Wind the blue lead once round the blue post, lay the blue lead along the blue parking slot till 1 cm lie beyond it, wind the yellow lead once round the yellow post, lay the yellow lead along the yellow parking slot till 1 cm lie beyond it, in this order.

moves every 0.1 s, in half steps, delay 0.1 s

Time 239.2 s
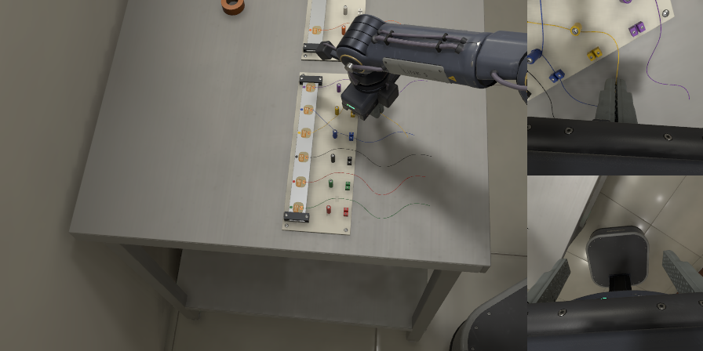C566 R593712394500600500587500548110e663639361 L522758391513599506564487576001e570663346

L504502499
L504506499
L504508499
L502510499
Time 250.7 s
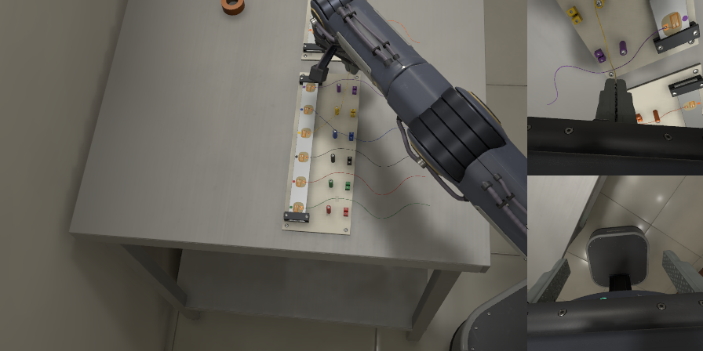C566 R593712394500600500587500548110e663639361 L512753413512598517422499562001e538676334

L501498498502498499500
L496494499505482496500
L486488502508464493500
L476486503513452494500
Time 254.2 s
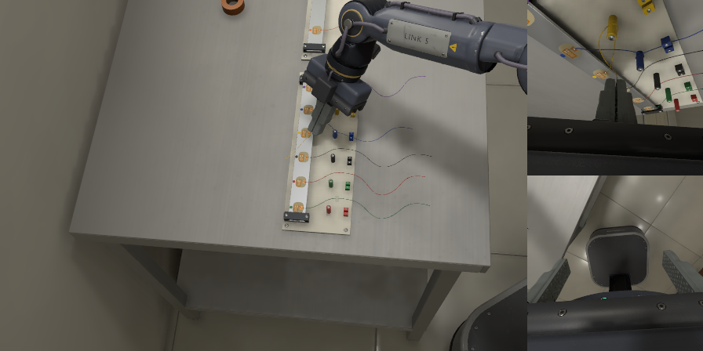C566 R593712395500600500587500548110e663639361 L494754380463583459575500433001e576680359

L555500490502412499500
L556502498502414499500
L552512506504420499500
L548524509504426499500
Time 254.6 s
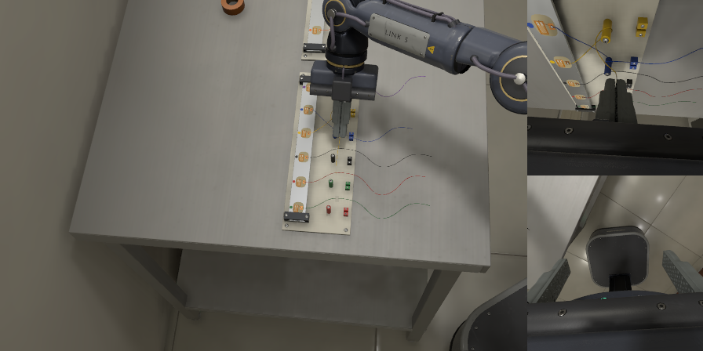C566 R593712395500600500587500548110e663639361 L506754378494584446600501490001e568688360

L542528515506434500500
L537526519507440502500
L529518521509450504500
L529518523511458501496
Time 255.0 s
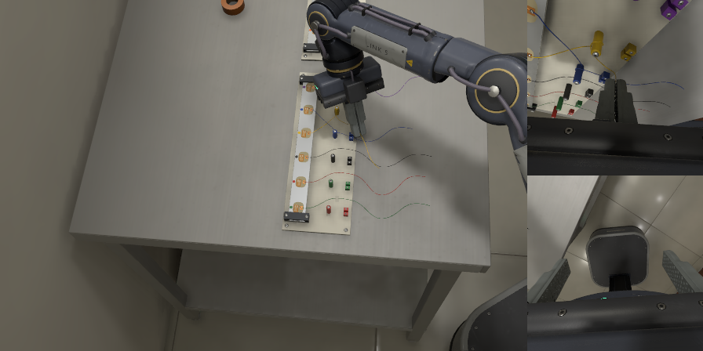C566 R593711394500600500587500549110e663639361 L514758381520586453591502542001e561692358

L530520525513468501500
L520508517510476505500
L513484515512484507500
L509474516513490509500
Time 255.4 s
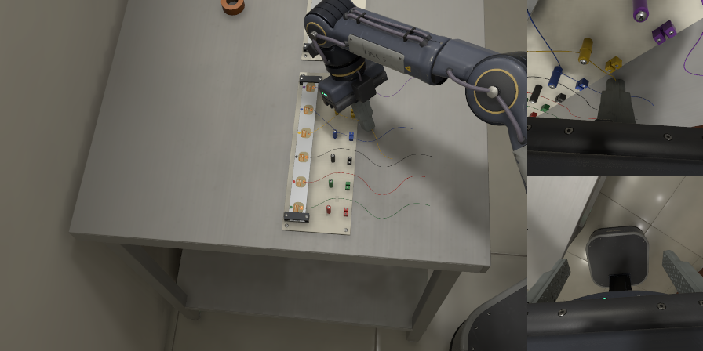C566 R593712395500600500588500548110e663639361 L518761385526589463581501559000e562690358

L506480521513496509500
L507492523511498509500
L506500519511498509500
L503500512511498509500e521488502
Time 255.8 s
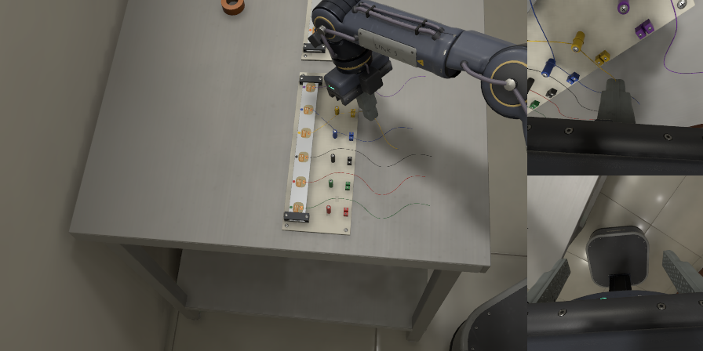C566 R593712394500600500587500548110e663639361 L519758389523593472578500563000e566684358

L503500503507498504500e513496502
hold
hold
hold
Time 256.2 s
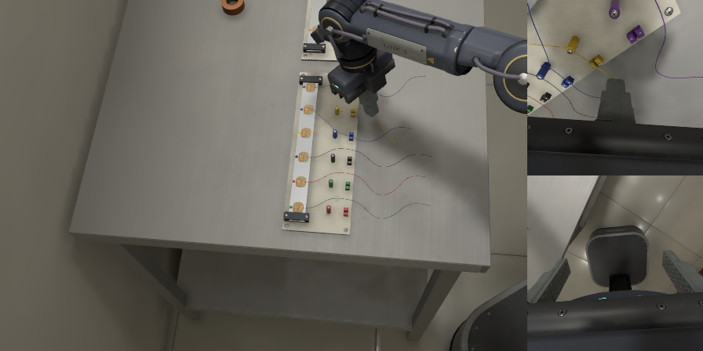C566 R593712395500600500587500548110e663639361 L520758391520595477577500564000e569683358

hold
L501498498
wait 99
L503500497
L503502497
L503504497
L503508497
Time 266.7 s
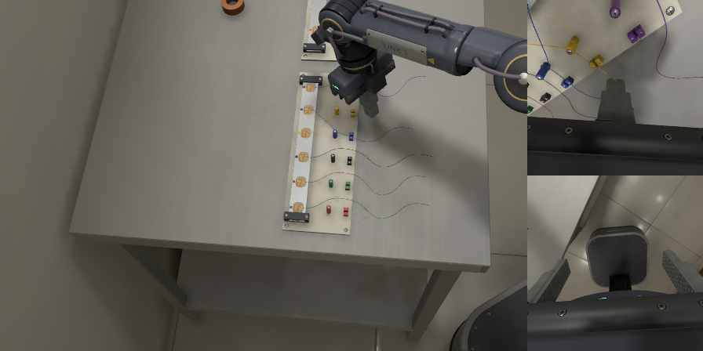C566 R593712394500600500587500548110e663639361 L520758391519595477577500564000e569682358

L504510499
L502510499
L502510499
L501508498
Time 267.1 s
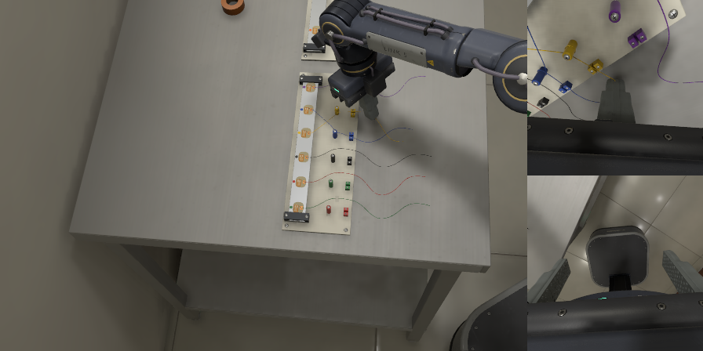C566 R593712395500600500587500548110e663639361 L520761391519595477577500564000e569684358

hold
hold
L502498499490500493500
L502496499479500483500
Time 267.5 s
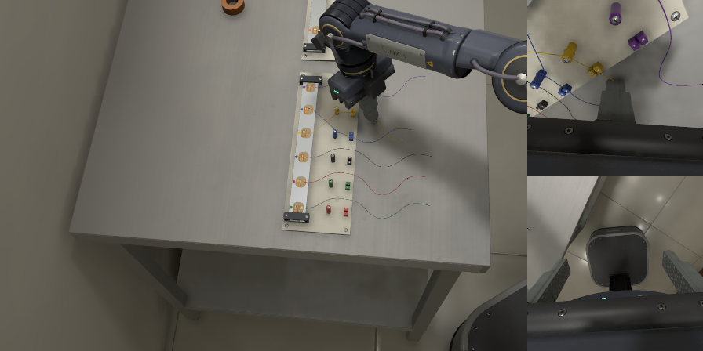C566 R593712394500600500587500548110e663639361 L520761391520595477577500564000e569684358

L501498498475500478500e438584503
L502496493477498479500e449596504
L504498493484500488500
L507500494e488536503
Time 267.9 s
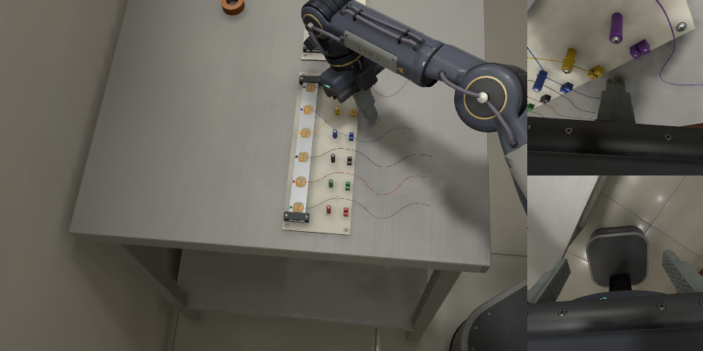C566 R593712395500600500587500548110e663639361 L520761390532587462576500565000e559698360

L503500497499500498500e496516501
L501500498
L499500498502500499500
L498500499
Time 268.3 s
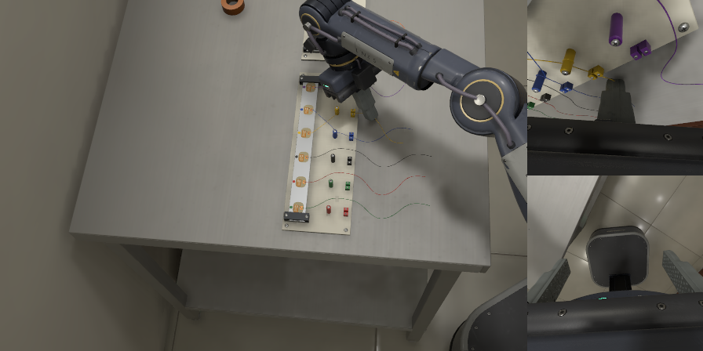C566 R593711394500600500587500548110e663639361 L520761390533586461577500564000e558703360

hold
hold
hold
L503500497509500508500
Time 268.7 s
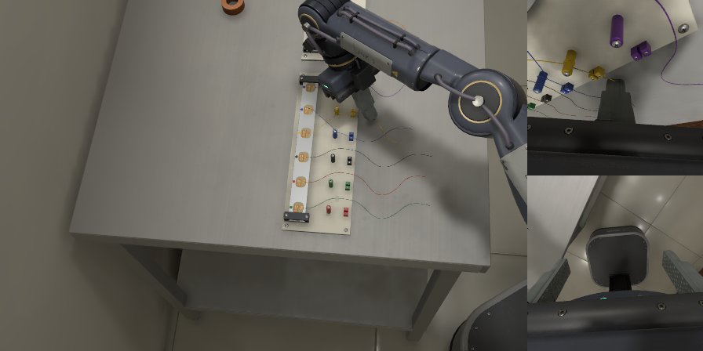C566 R593712395500600500587500548110e663639361 L520761390533586461577499564000e557703360

L503500497515498515500
L505500503521498521500
L504500507526496524500
L501500512528496525500
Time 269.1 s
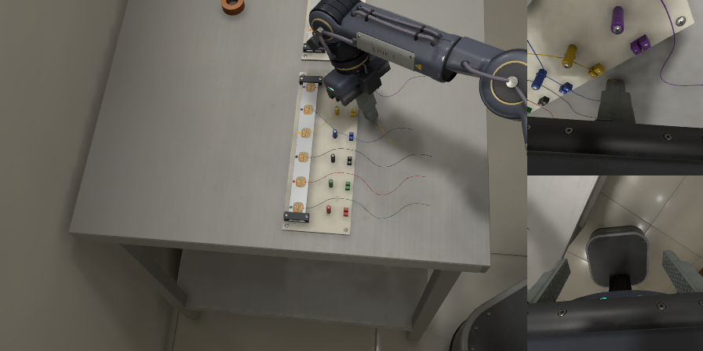C566 R593712394500600500587500548110e663639361 L520761391522594474575500566000e571692362

L499500513526496524500
L498500513523494521500
L497498511520492517500
L496498507515492515500
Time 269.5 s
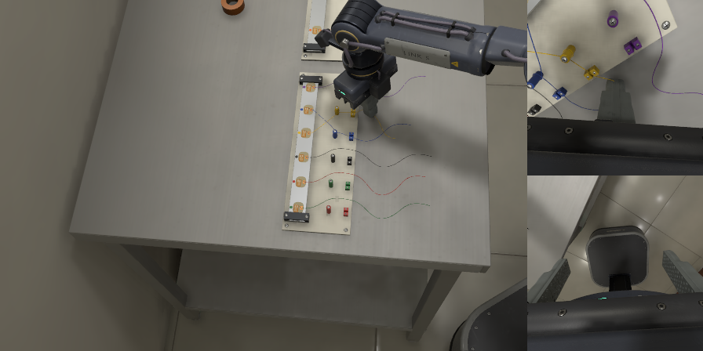C566 R593712395500600500587500548110e663639361 L519762393510599489573500568000e579686362

L499498504509494510510
L501498502506498505509
hold
L502498499500500500500
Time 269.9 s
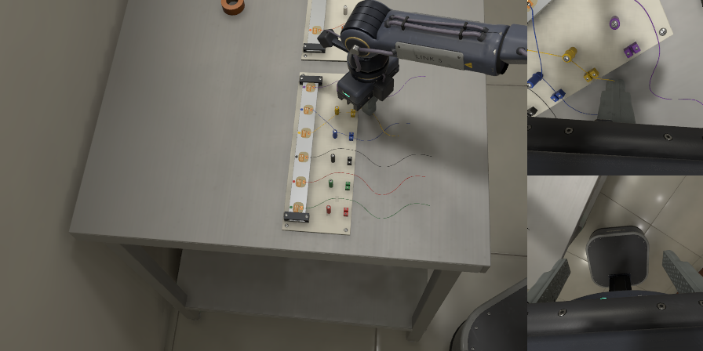C566 R593712395500600500587500548110e663639361 L519762394504600496571500571000e584684362

hold
hold
L501496498
L501484498
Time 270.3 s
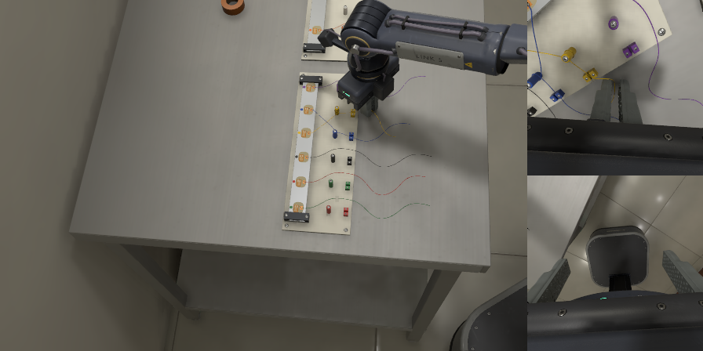C566 R593712395500600500587500548110e663639361 L519762395504600495571500571008e584684362

L503470497500502500504
L499466498501508502500
L493468496503518503500
L473470493506530505500e490488493
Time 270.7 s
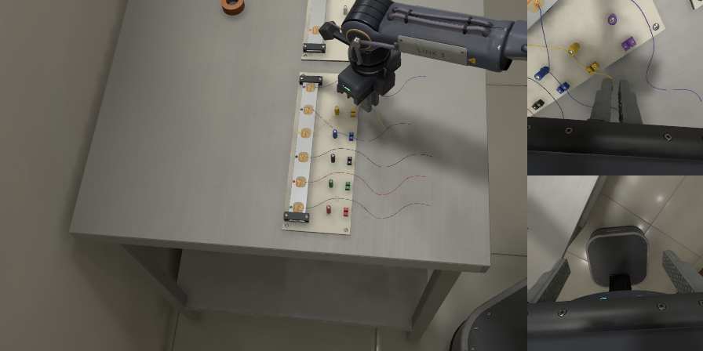C566 R593712394500600500587500548110e663639361 L519757394503600495573501568008e584681361

L454472491506540507500e475492493
L441482492507544508500
L444494493508542506500
L461504495507532504500
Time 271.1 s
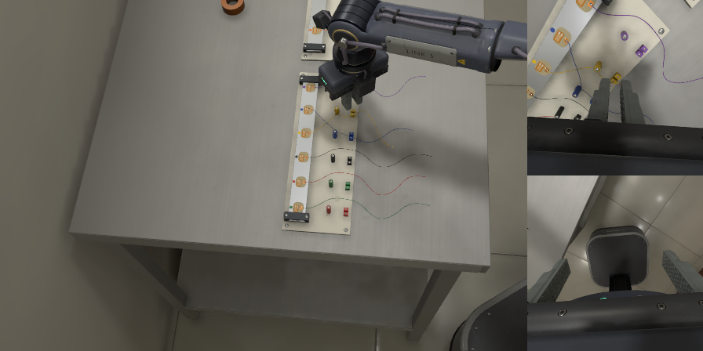C566 R593712395500600500587500548110e663639361 L508752393498600501591502542012e578678358

L476508496505520503500
L491506498502510501500
hold
hold
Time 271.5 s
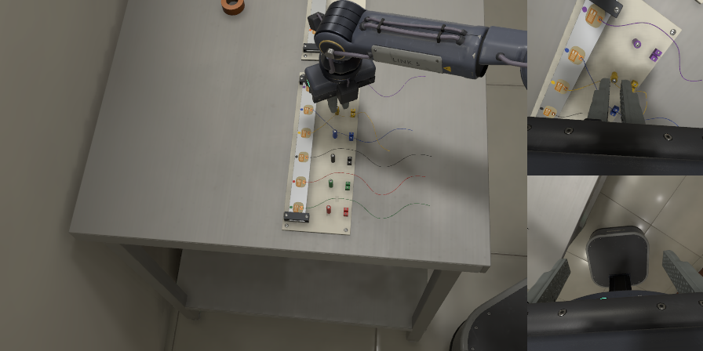C566 R593712395500600500587500548110e663639361 L504754393497600503595502533012e575678358

hold
L501500498495524497500
L499506496493546496500
L499512496495540497500
L501518498498520499500
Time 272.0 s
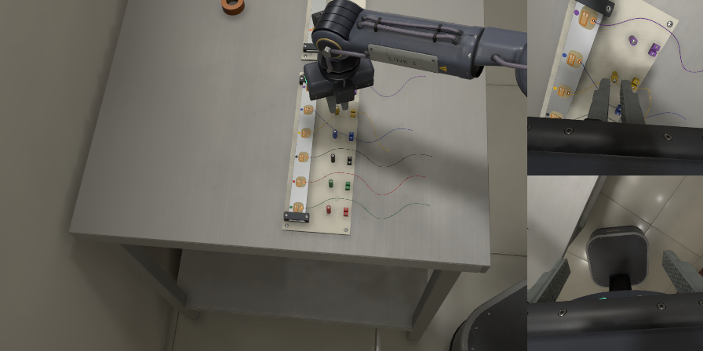C566 R593712395500600500587500548110e663639361 L504754392499600501599501517012e573679357

L501524498499508498500
L502524499
L502516499
L502508499
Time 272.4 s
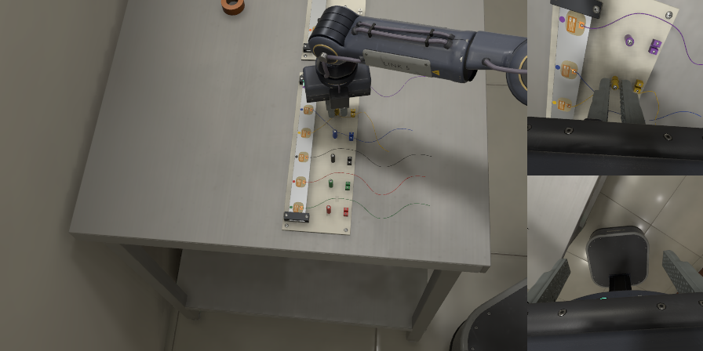C566 R593712395500600500587500548110e663639361 L504759392500600500600500508012e572681358

hold
L501498498
L501486498
L502472499e504496499
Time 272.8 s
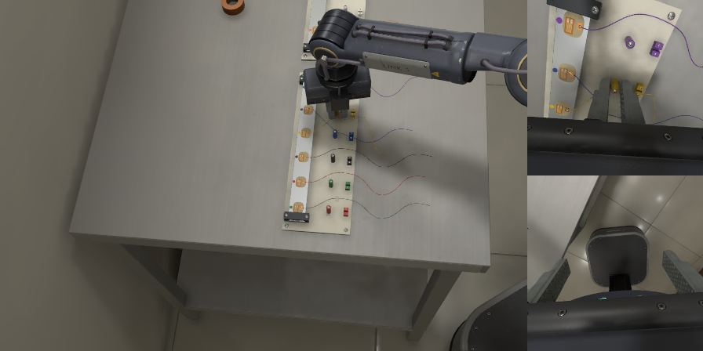C566 R593712395500600500587500548110e663639361 L504760392500600500600500508012e572681358

L502462499
L504462499500498500500
L517470495500484500500
L533482492500466500500
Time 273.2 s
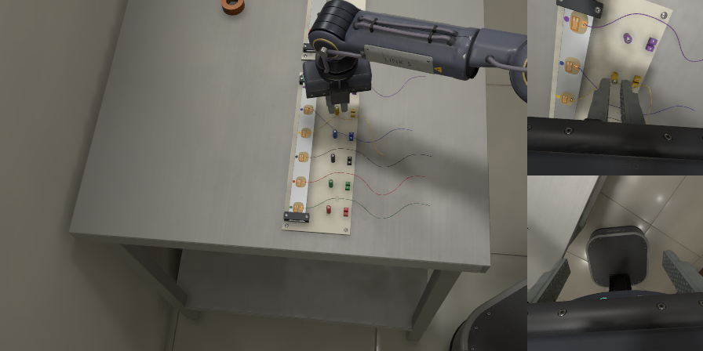C566 R593712395500600500587500548110e663639361 L504754392500600500600500508012e572679357

L556492486500444500500
L566502483500434500500e571494509
L558510485501442502500e563502511
L537514491498460501500
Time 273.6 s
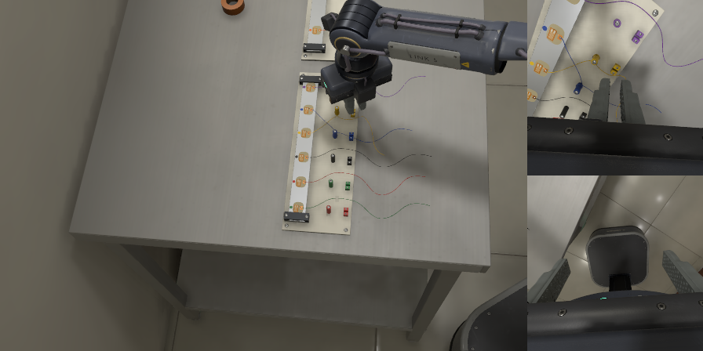C566 R593712394500600500587500548110e663639361 L514752390500600500591500542012e583675358

L515510496498480501500
L506504498
hold
hold
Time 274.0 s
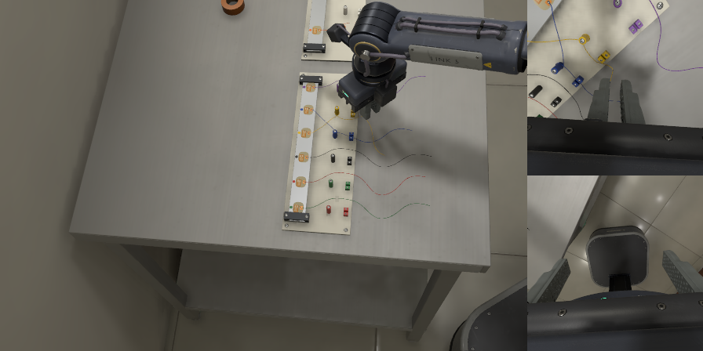C566 R593712395500600500587500548110e663639361 L519754389500600499582501558012e589676359

L500508494500512500500
L499520490500522500500
L501526487500524500500
L502524491500520500500
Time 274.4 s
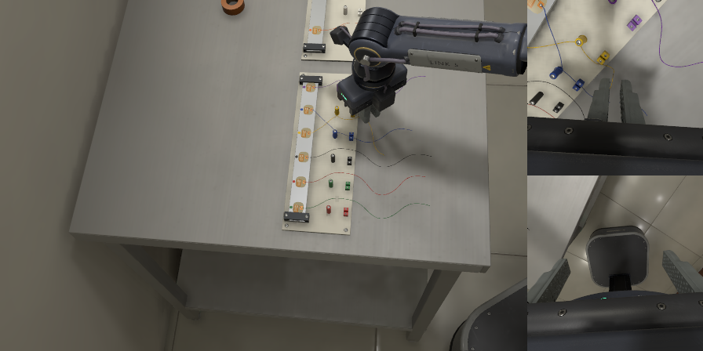C566 R593712395500600500587500548110e663639361 L518757388500600499587501549012e588676359

L500520494500512500500
L499516498
L502508499
L502502499
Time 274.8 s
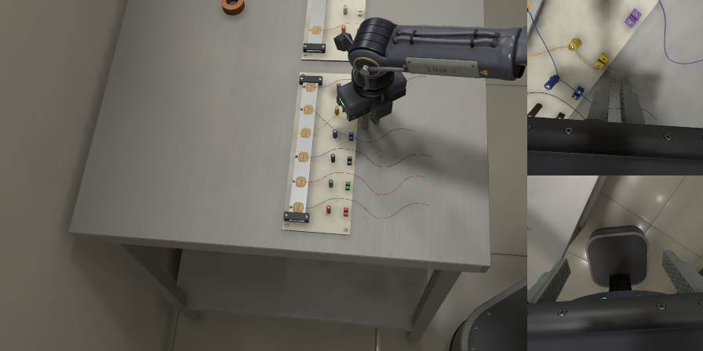C566 R593712395500600500587500548110e663639361 L518761387500600499590500543012e587677359

hold
hold
L502498499500500500497
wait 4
L499500498
hold
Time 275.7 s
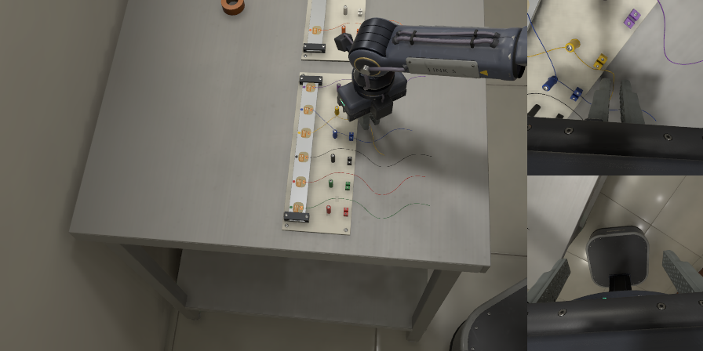C566 R593712395500600500587500548110e663639361 L518762387500600499590500543008e587678359

L501498498502500499497
hold
hold
hold
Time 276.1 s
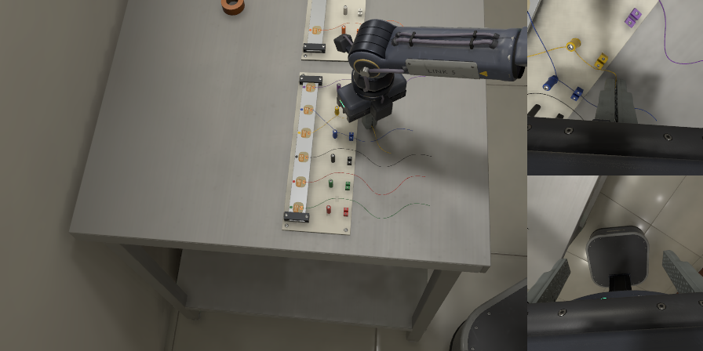C566 R593712395500600500587500548110e663639361 L518762387500600500590500543001e587677359

hold
L501490498496498499500
L503482497491496496500
L506474498488492493500
L506470500485488492500
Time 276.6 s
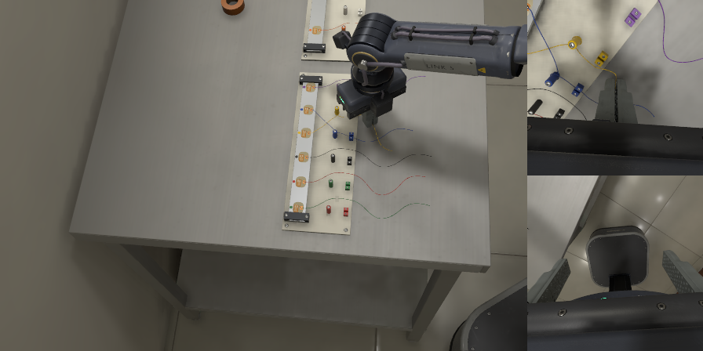C566 R593712395500600500587500548110e663639361 L519759387502600496590500545001e587678359

L508474506483482492500
L508484512485478492500
L509496516490478493500
L508504512494480493500
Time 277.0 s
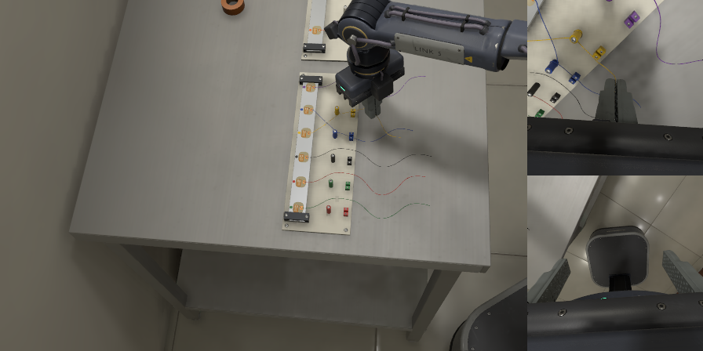C566 R593712395500600500587500548110e663639361 L520755389509599486583501556001e583680360

L507508508497486497500
L505506503500492500500
hold
hold
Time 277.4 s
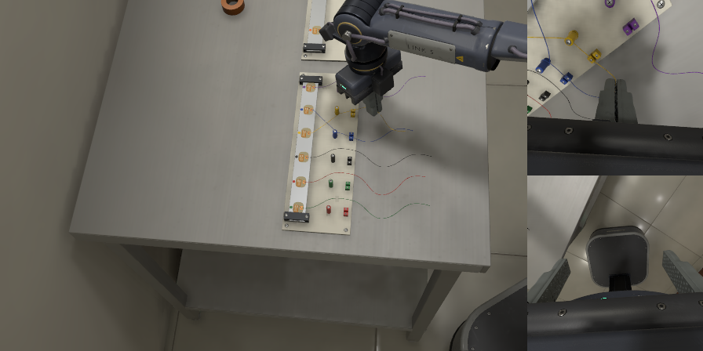C566 R593712395500600500587500548110e663639361 L521757391512598485577500563001e581683361

L502498499
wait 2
L504500499
L504504499
L506508498
L506510498
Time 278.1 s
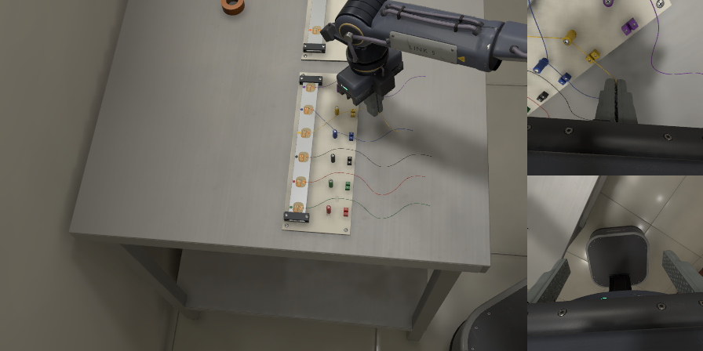C566 R593712395500600500587500548110e663639361 L521757391512598485578500563001e581683361

L504510499
L501510498
L501510498
L501510498
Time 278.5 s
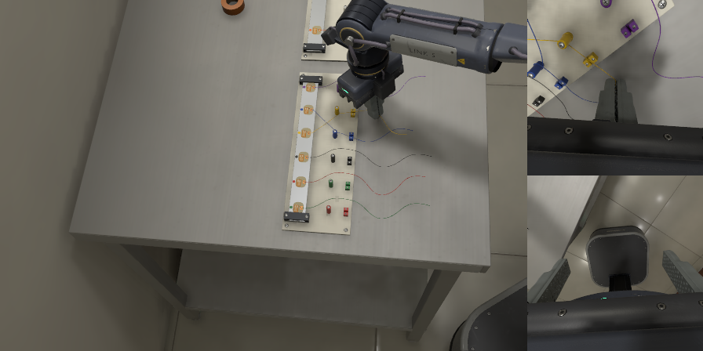C566 R593712395500600500587500548110e663639361 L522760391512598485578500563001e581684362

L502508499
L502506499
hold
L501500498
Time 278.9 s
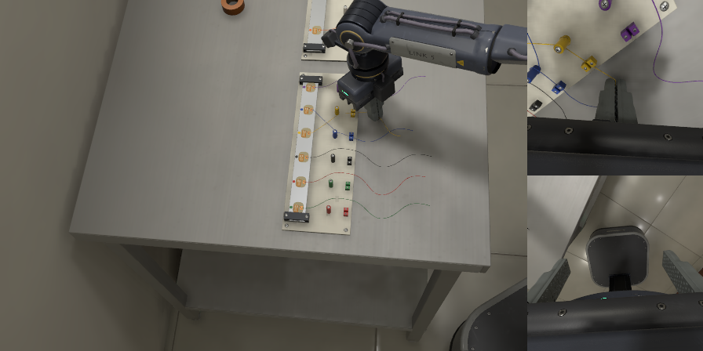C566 R593712395500600500587500548110e663639361 L522762391512598485578500563001e581685362

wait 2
L500498508500496500500
L499496517500492500500
L494498523500490500500
L492498523500492500508
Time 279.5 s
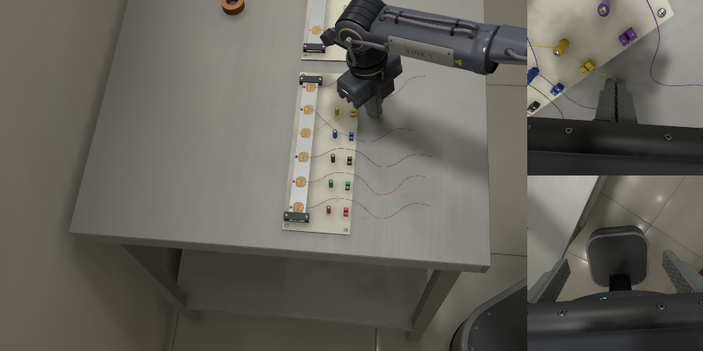C566 R593712395500600500587500548110e663639361 L521761393512598485576500565001e580686362

L494500516500494500500
hold
L502498499
L501494498502500499540
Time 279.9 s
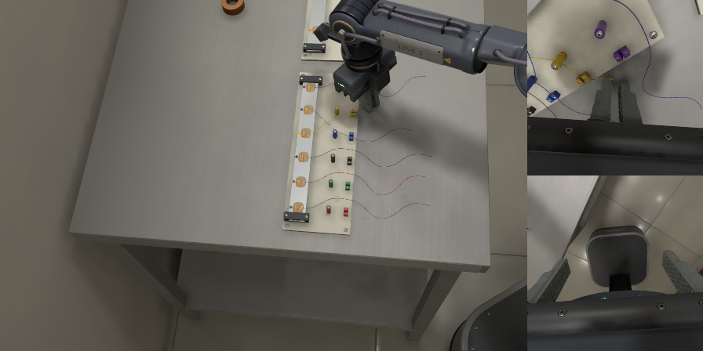C566 R593712395500600500587500548110e663639361 L520762396513598485573501569008e577688362

L501484498500500500540
L503472497500502500538
L501462496501506504500
L504458493505512503500
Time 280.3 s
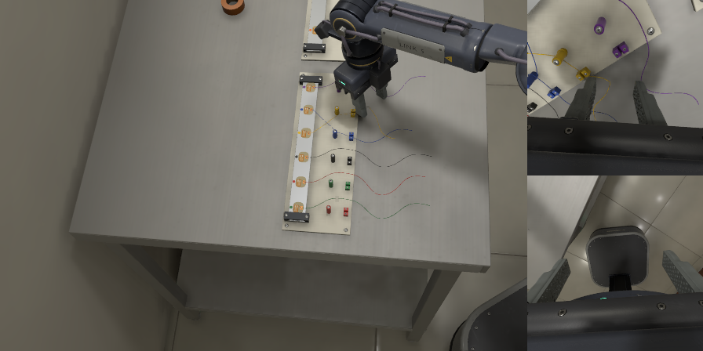C566 R593712395500600500587500548110e663639361 L520759396513598486573500568051e577687362

L508446485507520504500
L515432473510528507500e546446480
L523424458511534509500
L533428447513536509500
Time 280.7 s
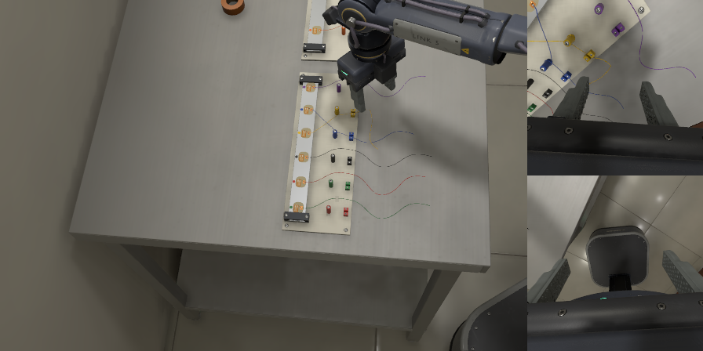C566 R593712395500600500587500548110e663639361 L521748393508599489582500558060e583678359

L534438444512532507500
L533452447510528505500
L527468457507522504500
L518482470505514503500
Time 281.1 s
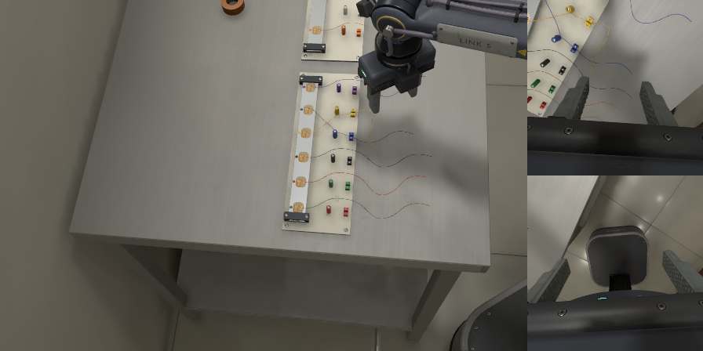C566 R593712394500600500587500548110e663639361 L528736383501600497593500537060e596662349

L510492485
L502496493500502500500
hold
hold
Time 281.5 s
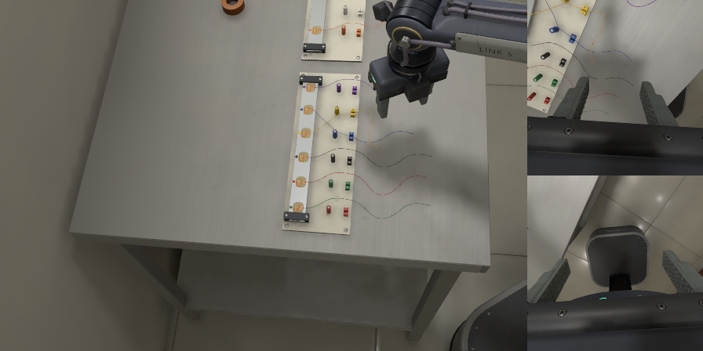C566 R593712395500600500587500548110e663639361 L530734379500600500595500531060e600658345

hold
hold
hold
hold
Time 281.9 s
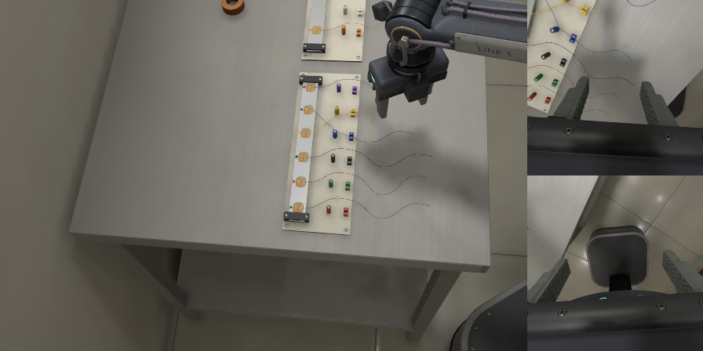C566 R593712395500600500587500548110e663639361 L530733379500600500595500531060e599658345

hold
hold
hold
hold
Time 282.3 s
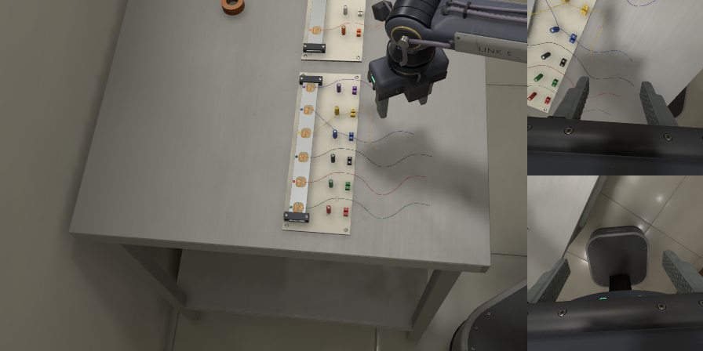C566 R593712395500600500587500548110e663639361 L530733379500600500595500531060e599658345

done
